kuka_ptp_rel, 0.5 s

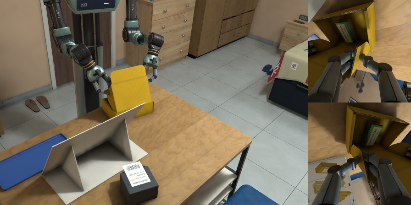R joints 15 -5 94 21 -85 -103, 580 -109 154, 38 43 -82, -35 89 31, 0, tips 0 -6 144, 12 8 146, -12 9 147. L joints 9 -5 101 20 -83 -96, 563 118 154, 44 -41 -80, 22 91 -35, 0, tips 0 6 144, 12 -7 146, -12 -9 147. Torso joints 862. Base. Camera 1782 -558 955, -71 43 -56, 47 88 7

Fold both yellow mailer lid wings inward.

R: PTP_REL {A1 -2.28, A2 0.90, A3 0.79, A4 4.32, A5 3.86, A6 8.82}
L: PTP_REL {A1 -2.62, A2 0.19, A3 0.83, A4 3.06, A5 4.97, A6 8.28}
